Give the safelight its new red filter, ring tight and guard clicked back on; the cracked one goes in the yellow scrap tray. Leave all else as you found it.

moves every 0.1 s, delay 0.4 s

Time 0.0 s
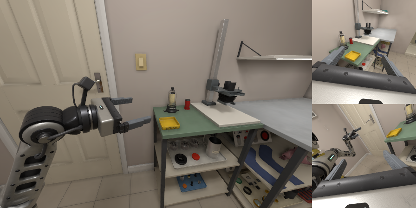C521 R588544279411507544544535583110e609589210 L487534328577511563559523423110e410589279 E512521

hold
R500498500 L500498500
R500494500e500494500 L500494500e500494500
R500488500e500488500 L500488500e500488499
R500483500e499482500 L500483500e500482499
R500478500e501479500 L500478500e500478501
R500473500e503476501 L500473500e500474505
R500475500e502477501 L500475500e500476503
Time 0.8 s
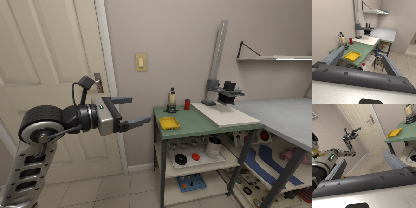C521 R588544279411507544544535583110e609590210 L487534328577511563559523423110e410590280 E512521

R500477500e501478500 L500477500e500478501
R500479500e500479500 L500479500e500479500
R500480500e499480500 L500480500e500480499
R500480500e499480500 L500480500e500480499
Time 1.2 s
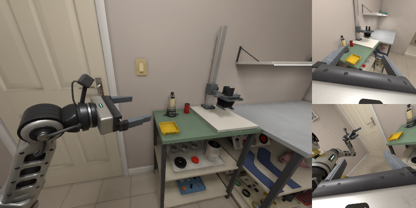C521 R588542279411507544544535583110e610589210 L487532328577511563559523423110e410588281 E512521

R500479500e500479500 L500479500e500479500
R500478500e501479500 L500478500e500479501
R500480500e500480500 L500481500e500480499
R500481500e499480500 L500481500e500481499
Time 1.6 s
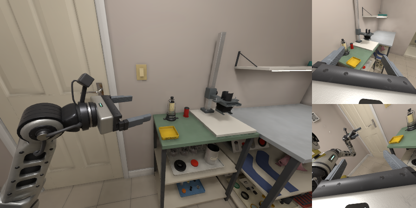C521 R588543279411507544544535583110e610589210 L487532328577511563559523423110e410588281 E512521

R500480500e500479500 L500479500e500479500
R500480500e500479500 L500479500e500479500
R500479500e500479500 L500480500e500479500
R500480500e500480500 L500480500e500480499
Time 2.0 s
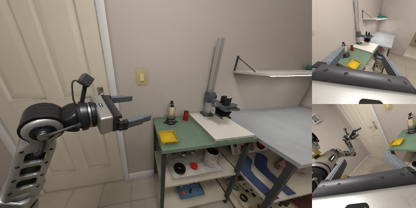C521 R588542279411507544544535583110e610590210 L487532328577511563559523423110e410589281 E512521

R500480500e500480500 L500480500e500480499
R500483500e498481499 L500483500e500482497
R500488500e497484498 L500487500e500486494
R500494500e497491499 Le500493495
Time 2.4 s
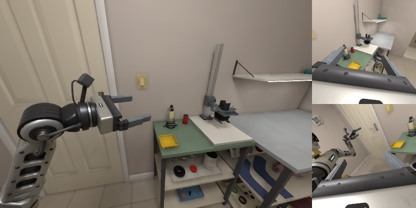C521 R588542279411507544544535583110e610590210 L487532328577511563559523423110e410589281 E512521

hold
hold
hold
hold
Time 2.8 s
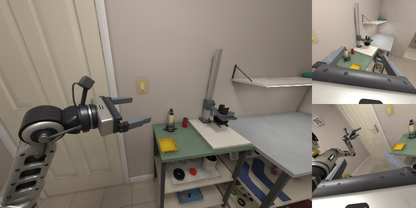C521 R588545279411507544544535583110e609590210 L487534328577511563559523423110e410590279 E512521

hold
B502500495
B505500483
B510500467
R501500500 B515499452
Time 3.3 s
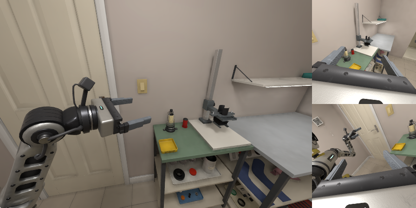C521 R588544279411507544544535583110e609590210 L487534328577511563559523423110e410590279 E512521

L501500501 B519499440
R501500499 L502500501 B521499432
R501500499 B522499428
B523498428
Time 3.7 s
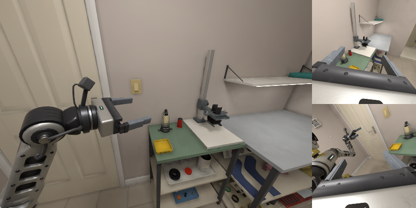C521 R588544279411507545544535583110e609590211 L487534328577511563559523423110e409590277 E512521

B522498431
B519499438
B516499448
B512500461
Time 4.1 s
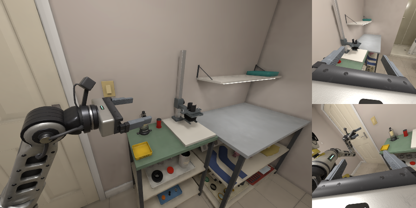C521 R588544279411507545544535583110e609590210 L488534328577511563559523423110e410589280 E512521

R499500501 B507500476
L499499499 B504500491
L498499498 B508500500
B519500502
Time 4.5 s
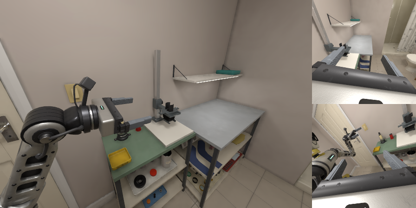C521 R588544279411507545544535583110e609590210 L488534328577511563559523423110e410589279 E512521

B531500501
B543500500
B552500500
B559500501
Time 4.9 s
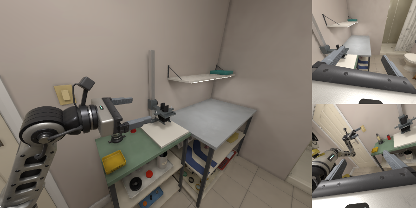C521 R588544279411507545544535583110e609590210 L487534328577511563559523423110e410590280 E512521

B564500501
R500500501 L500500501 B566500501
B566500501
B563500502
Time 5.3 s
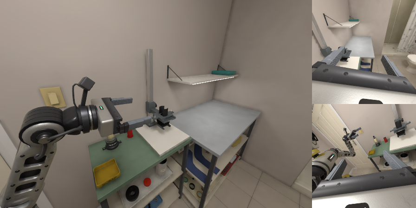C521 R588544279411507545544535583110e609590210 L487534328577511563559523423110e410589279 E512521

B558500501
B551500501
B542500501
B532500501
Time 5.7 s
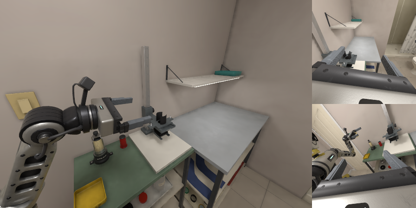C521 R588544279411507544544535583110e608590206 L487534328577511563559523423110e409589276 E512521

B520500500
B508500501
B501500507
B500500518
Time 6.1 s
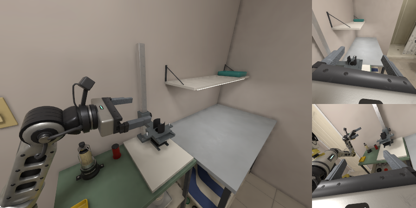C521 R588544279411507544544535583110e609589210 L487534328577511563559523423110e410589279 E512521

B502500531
R499500502 L499501501 B504500544
B505500555
L499500500 B505500564
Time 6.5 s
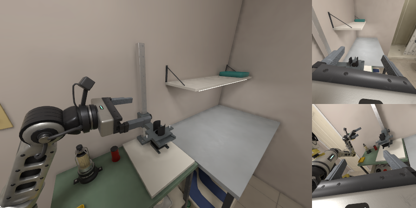C521 R588544279411507544544535583110e609590210 L487534328577511563559523423110e410589280 E512521

L499500500 B505501571
B506501575
B506500577
B506500577
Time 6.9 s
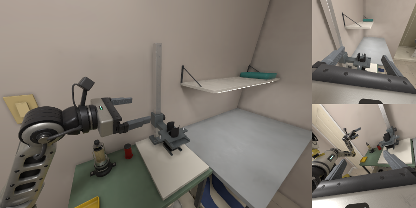C521 R588544279411507544544535583110e609589210 L487534328577511563559523423110e410589279 E512521

R500500500 B505500575
B505501569
B504500561
B504500552
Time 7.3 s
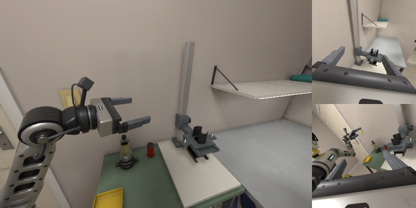C521 R588544279411507544544535583110e609589210 L487534328577511563559523423110e410589279 E512521

R501500499 B503500542
B502500529
L501500500 B501500515
R501500498 L502499500
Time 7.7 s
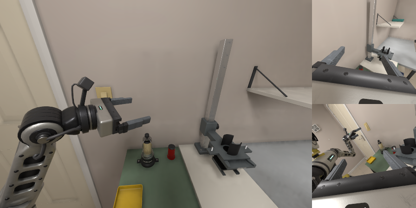C521 R588544279411507544544535583110e609589210 L487534328577511563559523423110e410589279 E512521

hold
hold
R500500500
hold
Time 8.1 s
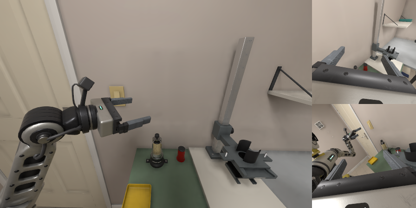C521 R588544279411507544544535583110e609589210 L487534328577511563559523423110e410589279 E512521

hold
E500509
E499532
E498562
E497583
E497584
E498563
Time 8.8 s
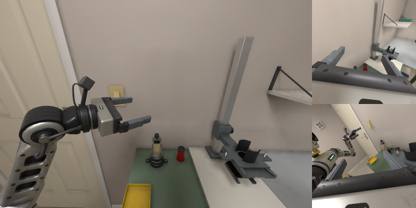C521 R588544279411507544544535583110e609589210 L487534328577511563559523423110e410589279 E512522

hold
hold
hold
hold
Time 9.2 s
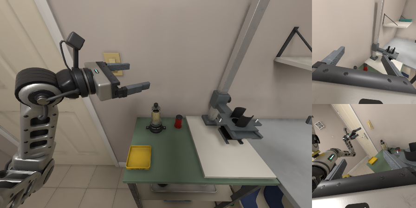C538 R588537282410507544543535583110e609582213 L486527330576511564560523424110e409582281 E512538

hold
hold
R493503506499502498460 L495506507496497501467
R486506512497504496460 L489512514492494503500
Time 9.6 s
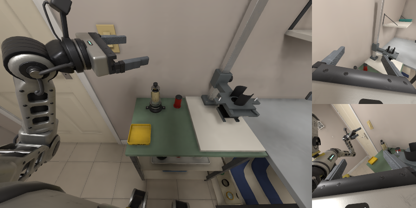C545 R587534284410507543543535583110e609579215 L486524331576511564561523424110e409579282 E511545

R479509519495506494460 L483518519489491504500
R474511524494508493475 L480522521487490505500
R467513528493509492500 L478525520486489505500
R463515532493510491500 L477527517486489505500
R461516534493510490500 L478528514486489505500
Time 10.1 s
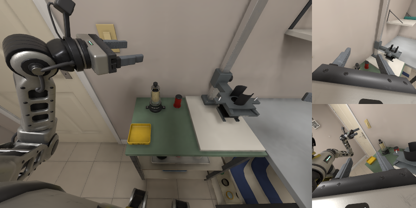C545 R583536287412512546547536581061e609579215 L483527335572518567564519426077e408578282 E511545

R460516535492510490500e516481520 L478528512486489505500
R460516535492511491500e514479530 L478528509485489505500
R461516535492512490500e508482541 L478528507485489505500
R461516534492512490500e497489553 L479528506486488505500
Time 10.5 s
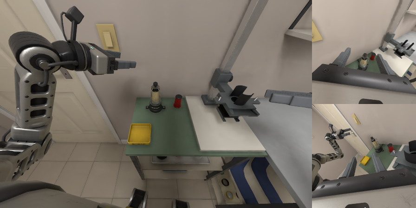C545 R569542300421527555562537570046e612576216 L474538343559537572574510434077e405576282 E511545

R461515534492511490500e485497562 L479529504486489505500
R461516535492511490500 L479529501485489505500
R461515535492511490500 L479528499485489506500
R461515534492512490500 L479529497486489506500
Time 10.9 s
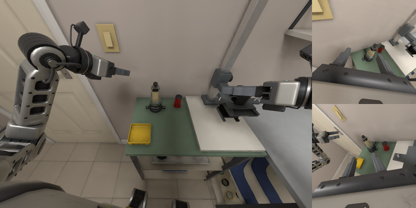C545 R552549315436545562577534555046e617568229 L464550347544556570584503446077e402574281 E511545

R461515533492512489500 L479529495486489505500e492495495
R460515533492511489500 L480528493486489505500e487489496
R460515533492511490500 L482524492487490505500e486485498
R461515533492511490500 L486518494490492503500e489488498
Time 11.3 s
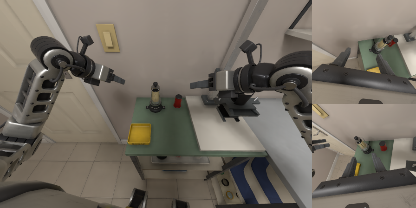C545 R534556331456562564589527536046e603566261 L454564347525575561592499462077e399572280 E511545

R461514533493510490500 L491512495493495502500e493491499
R463514530493509491500 L496506497496497501500
R467513527493509491500e454472522
R473510522494509492500e460470517 L500500500
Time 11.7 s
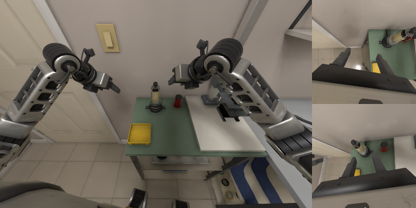C545 R519562344473574562596518520046e588562277 L447573345513586550597500475077e395568279 E511545

R479507518495507494500e466475511
R485505512497505496500e475481507
R491503507498503497500e484486504
R496501503e493492502
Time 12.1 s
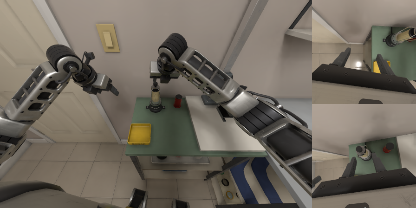C545 R504568357494583555600504504046e563550290 L446576344510588546598500479077e394566279 E511545

hold
hold
R500500500
hold
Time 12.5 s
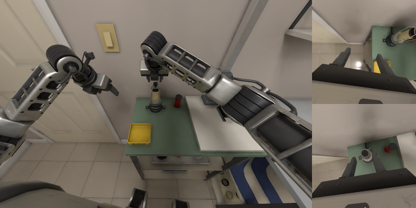C545 R499570361501585552600500499046e556544292 L446576344510588546598500479077e394566279 E511545

hold
R501507504500501500491
R502514507
R503518509
R502518509
R501515508
